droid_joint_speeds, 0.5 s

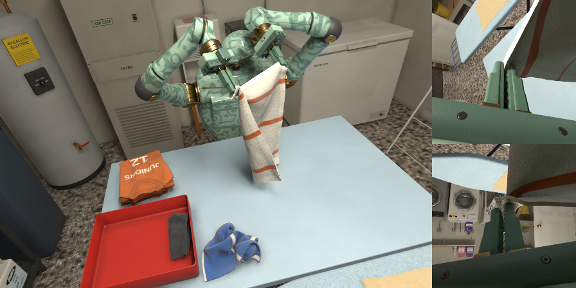R joints 142 30 -69 90 -130 112 173, 585 -104 1234, 70 27 -66, -49 85 -18, 4. L joints 160 24 -76 110 147 -145 82, 456 94 1230, 82 14 -55, -42 -49 -76, 3. Torso joints 153. Base. Camera 1304 -243 1584, -80 7 -60, 18 98 -12

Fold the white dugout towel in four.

[0.03, -0.13, -0.05, -0.24, -0.11, 0.25, 0.00, 1.00, 0.02, -0.15, -0.06, -0.14, 0.00, 0.02, 0.03, 0.96, 0.003, 0.000, 0.000, 0.000]
